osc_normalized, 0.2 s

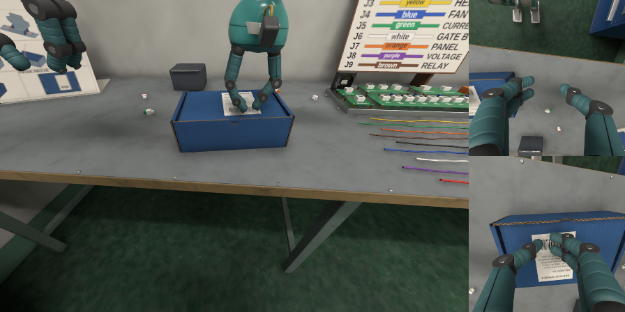R 495 -31 896, 3 6 -100, -10 99 5, 10, tips 0 -15 147, 12 12 147, -12 12 147. L 416 241 988, 0 1 -100, 0 100 1, 39, tips 0 29 146, 12 -27 147, -12 -28 147. Base. Head 0 42. Camera 191 -1 1024, 74 0 -67, 0 -100 0

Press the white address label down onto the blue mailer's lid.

[-0.002, -0.001, -0.043, 0.000, 0.000, 0.000, 0.85, 0.000, 0.002, -0.006, 0.000, 0.000, 0.000, 0.000, 0.000, 0.000, 0.000, 0.000, 0.000, 0.000, 0.000, 0.000, 0.38, 0.000, 0.000, 0.000, 0.000, 0.000, 0.000, 0.000, 0.000, 0.000, 0.000, 0.000, 0.000, 0.000, 0.000]
